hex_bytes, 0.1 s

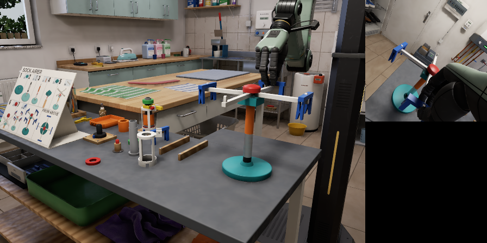R 287 139 938, -3 100 -5, -64 -6 -76, 9, tips 20 42 148, 30 70 150, 8 71 150, -13 52 67. Base. Camera 402, 0 28 96, 100 0 0

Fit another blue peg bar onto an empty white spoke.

800800800800800800FFF800800800800800800800800800800800800800800800
